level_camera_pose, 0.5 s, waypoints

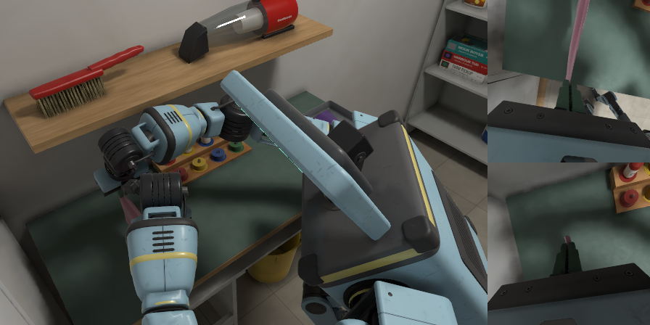R -308 707 681, -25 92 31, 78 0 63, 2. L -183 704 525, -16 97 21, 79 0 62, 2. Base. Camera 881, 0 67 74, 100 1 0
R423677420475592531578500563002 L454676381484597521579500562002 B500500500

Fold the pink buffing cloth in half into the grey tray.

R423677420475592531578500563000 L454676381484597520579500562000 B438442500
